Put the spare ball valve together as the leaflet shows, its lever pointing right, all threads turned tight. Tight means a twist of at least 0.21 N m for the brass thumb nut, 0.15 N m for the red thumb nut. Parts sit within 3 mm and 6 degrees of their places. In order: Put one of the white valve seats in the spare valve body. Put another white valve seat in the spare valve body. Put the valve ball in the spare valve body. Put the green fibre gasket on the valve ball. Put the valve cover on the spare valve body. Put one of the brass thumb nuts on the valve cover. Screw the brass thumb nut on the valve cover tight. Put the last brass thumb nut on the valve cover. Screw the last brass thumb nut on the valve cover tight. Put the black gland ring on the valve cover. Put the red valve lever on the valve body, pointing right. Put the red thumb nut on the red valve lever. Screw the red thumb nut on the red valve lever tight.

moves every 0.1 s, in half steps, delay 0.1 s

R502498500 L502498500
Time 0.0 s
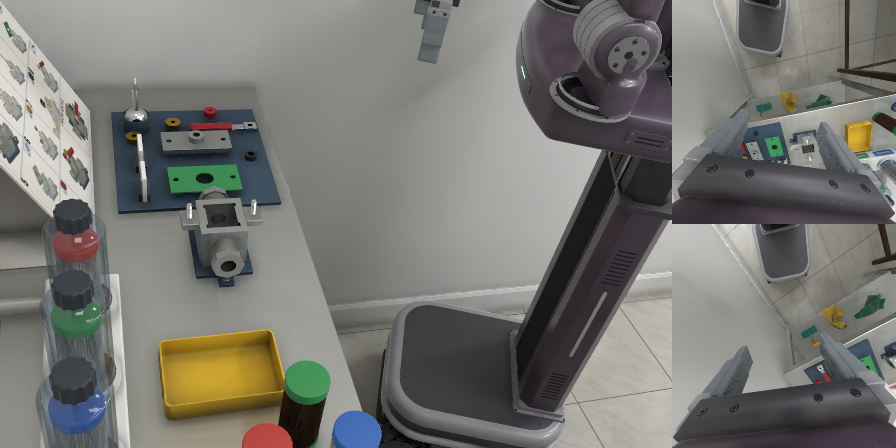C541 R562639575500600500485500401094e613538589 L554624500500600500485500401094e615533503

B503502503
B511506511
B522512521
B533518531
B542524540
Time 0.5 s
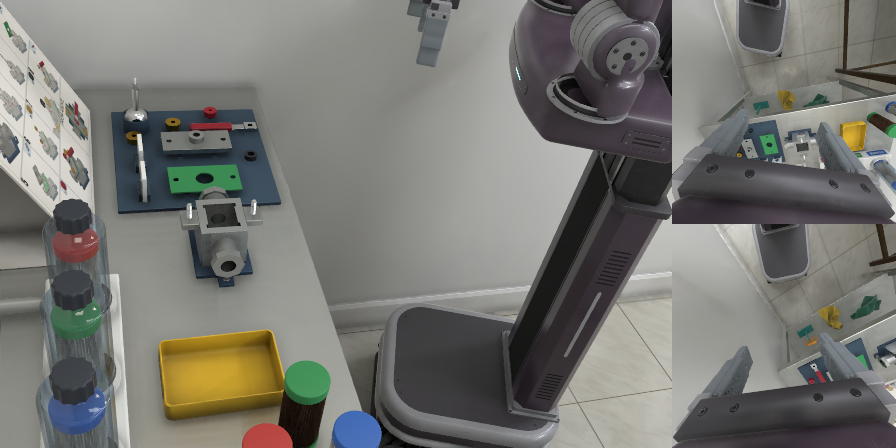C541 R550639565500600500492500400094e602538584 L547623489499600499492499400094e608533497

B548528547
L496502496 B552531552
B555533554
B555533554
B552531552
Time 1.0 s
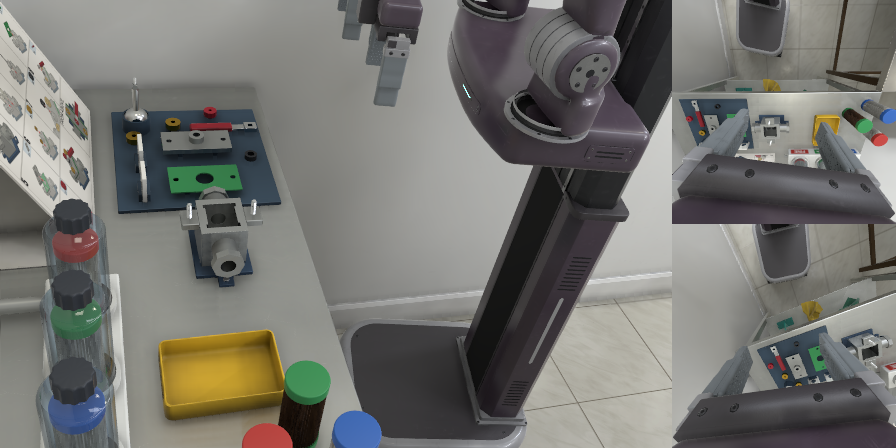C541 R521639534501600500510500401094e566538561 L530624459500600500510500401094e589533477

B547528548
B541523541
B533518532
B523513522
B512507511
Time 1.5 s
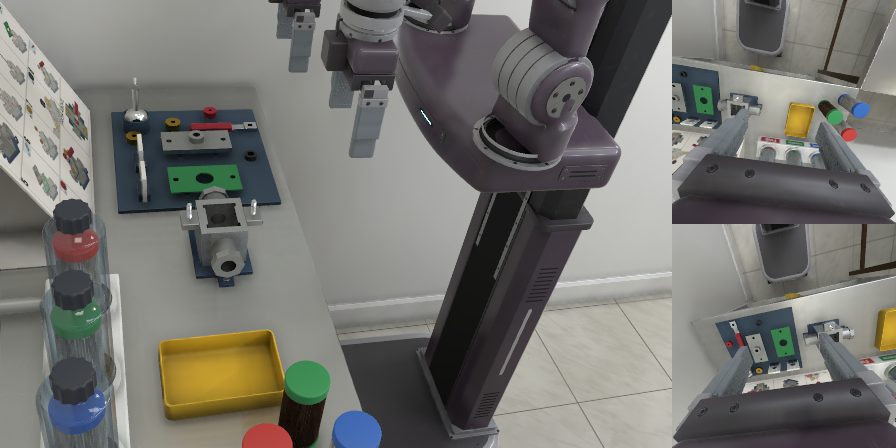C541 R502639506501600501524501403094e544538541 L522624433500600500524500403094e579533461

hold
hold
hold
hold
hold
